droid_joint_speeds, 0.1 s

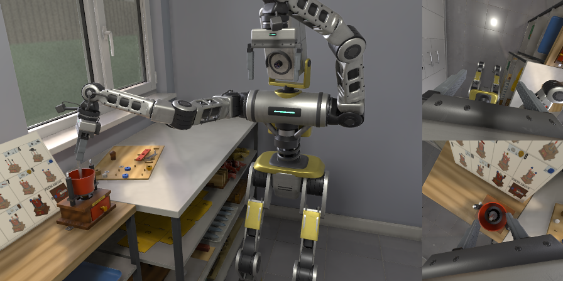R joints 94 12 70 57 106 90 -23, 509 -600 230, 25 -24 -94, -70 -72 0, 58. L joints 147 -3 -116 43 -32 115 -134, 404 13 485, 0 0 -100, 0 -100 0, 110. Torso joints 359. Base. Camera 1306 192 624, -88 -35 -33, -36 93 -3

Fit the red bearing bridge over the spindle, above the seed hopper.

[-0.13, -0.11, 0.13, 1.01, 0.12, 0.18, -1.25, 0.64, 0.00, 0.00, 0.00, 0.00, 0.00, 0.00, 0.00, 0.00, 0.001, 0.000, 0.000, 0.00]
